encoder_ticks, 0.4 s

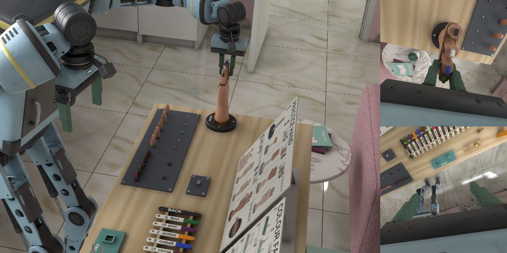R joints 125 59 -78 106 -70 115 -127, 401 -322 429, 0 0 -100, 0 -100 0, 110. L joints 87 64 -71 93 83 -94 -52, 478 425 188, -1 0 -100, -98 -19 1, 23. Torso joints 487. Base. Camera 1004 -1189 1100, -31 77 -56, 92 39 3
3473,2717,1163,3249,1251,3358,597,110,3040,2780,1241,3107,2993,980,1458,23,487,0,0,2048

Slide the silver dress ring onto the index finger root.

3473,2717,1163,3249,1251,3358,597,110,3039,2780,1241,3107,2993,981,1458,40,487,0,0,2048
